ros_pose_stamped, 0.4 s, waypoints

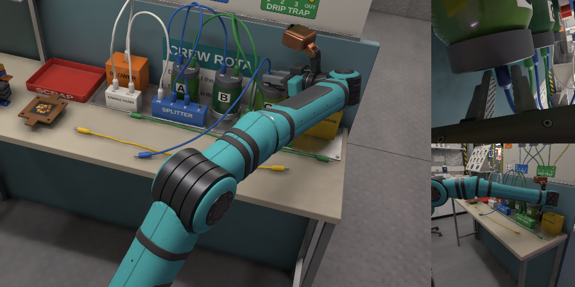R 1015 -30 158, 23 93 -30, -97 24 0, 20. Camera -41 -331 860, 69 29 -67, 45 -89 7
pose: {position: {x: 1.0147, y: -0.0305, z: 0.1577}, orientation: {x: -0.498, y: 0.635, z: 0.366, w: 0.465}}
gripper: {position: 0.0203}

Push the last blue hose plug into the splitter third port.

pose: {position: {x: 0.9927, y: -0.0854, z: 0.1797}, orientation: {x: -0.507, y: 0.634, z: 0.365, w: 0.456}}
